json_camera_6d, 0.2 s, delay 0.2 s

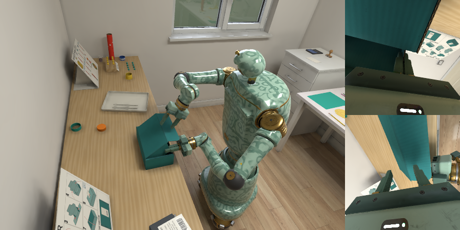R -27 50 1142, -53 75 39, 81 33 48, 56. L -29 182 1149, -95 21 -25, 33 64 -70, 2. Base. Camera 972, 6 -78 -62
{"right": {"position": [-0.027, 0.050, 1.142], "rotation": [-0.231, -0.569, 0.789, 0.814, 0.330, 0.477], "gripper": 0.056}, "left": {"position": [-0.029, 0.182, 1.149], "rotation": [-0.020, 0.741, 0.671, 0.326, 0.639, -0.696], "gripper": 0.002}, "base": [0.000, 0.000, 0.000]}

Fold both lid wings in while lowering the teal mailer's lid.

{"right": {"position": [-0.024, 0.085, 1.138], "rotation": [-0.303, -0.610, 0.732, 0.806, 0.246, 0.538], "gripper": 0.056}, "left": {"position": [-0.030, 0.184, 1.149], "rotation": [-0.011, 0.742, 0.670, 0.327, 0.636, -0.699], "gripper": 0.014}, "base": [0.000, 0.000, 0.000]}
